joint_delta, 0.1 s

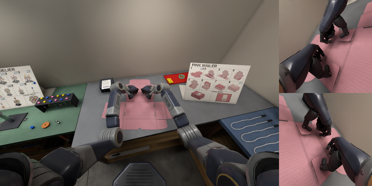R joints 7 42 -28 58 39 -55 -28, 651 -53 809, 10 9 -99, 77 63 13, 22, tips 16 22 106, 17 73 108, 6 44 74, -10 40 66, -21 39 60. L joints -21 43 27 56 14 -63 -48, 652 48 809, 10 -9 -99, -76 64 -13, 22, tips 17 -21 106, 17 -73 108, 6 -44 74, -10 -40 66, -21 -39 59. Torso joints 563. Base. Head 0 47. Camera 115 0 1424, 68 0 -73, 0 -100 0

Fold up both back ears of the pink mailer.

R508500492509505496501501t500499501i500500500m500500500r500500500l500500499 L500497501509504497497501t499501500i500500500m500500500r500500500l500500500 B500500500 E500500
